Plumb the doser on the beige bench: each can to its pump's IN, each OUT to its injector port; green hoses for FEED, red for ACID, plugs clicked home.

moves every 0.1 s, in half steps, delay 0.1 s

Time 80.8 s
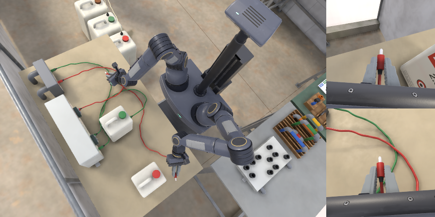C568 R458790403439567542560505580014e529681388 L561789258495567426402483492012e612691280

R480468430494460504500 L483480532500536516500
R480472430494460502500 L481482534502536516500
R482476432492462500500 L483486534502536514500
R482480432492462500500 L483490534502536514500
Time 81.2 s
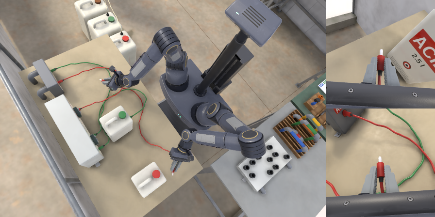C568 R453784388429568520535509593014e532677393 L557785265468565431405473517013e621685286

R482482434492460500500 L481492534504536514500
R482486434492460500500 L479492537506536514500
R484488434492462498500 L479494539506536512500
R486492432492462498500 L479496539506536510500
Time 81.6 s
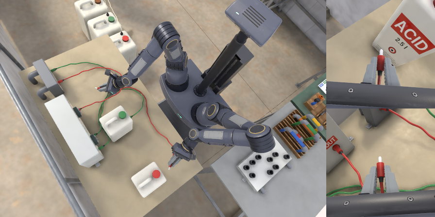C568 R449781374427568496507514599014e531677398 L553784272446564445416463539013e628683291

R488496434490460498500 L479500539506536510500
R490502434490460496500 L477502541508538510500e536514489
R492506434490460494500e443518551 L475504539508538508500e539528473
R494512434490462496500e431528560 L475506537506536508500e539538461
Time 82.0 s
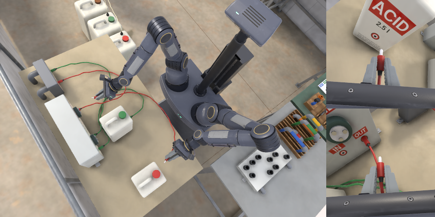C568 R447782360434569472480520596014e522679406 L548785280431563465431456558013e634685290

R494516438488464496500e424538564 L471508537504536508500e533548449
R495520440488464496500e420548564 L469514535504534506500e527560439
R495524444486466496500e417558562 L467520529504532506500e516568436
R491530446486470498500e417570554 L463526523502528504500e502572434
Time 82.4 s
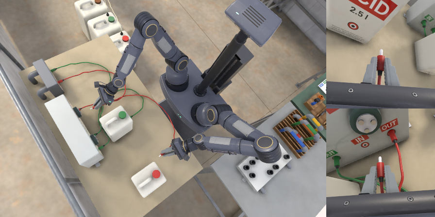C568 R446787347445568451457528586014e506688419 L542788287422560485449451571013e640697278

R481534444486474498500e421578538 L456528515500524504500
R473532451490482498500e434570518 L458526509500518502500
R471524463494490500500e458550499 L466520501500510502500
R481510478 L482510496500504500500
